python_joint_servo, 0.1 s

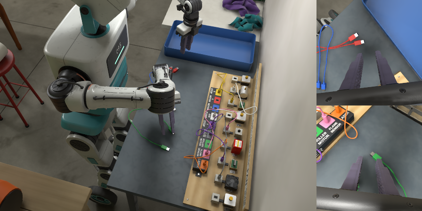R joints 96 -6 -119 104 84 -98 -8, 365 -83 72, 28 -57 -78, -89 -45 1, 31. L joints 99 79 -99 122 92 -92 10, 344 362 147, -5 3 -100, 54 84 -1, 30. Torso joints 398. Base. Camera 484 -726 1124, -15 58 -80, 97 26 1
right.servo_j([1.677, -0.105, -2.079, 1.806, 1.468, -1.716, -0.133])
right.gripper.move(0.031)
left.servo_j([1.724, 1.387, -1.726, 2.138, 1.607, -1.613, 0.178])
left.gripper.move(0.030)
torso.move(0.398)
base.move(0.000, 0.000, 0.000)

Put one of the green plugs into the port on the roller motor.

right.servo_j([1.591, -0.073, -2.011, 1.804, 1.386, -1.814, -0.149])
left.servo_j([1.764, 1.387, -1.769, 2.142, 1.604, -1.610, 0.162])
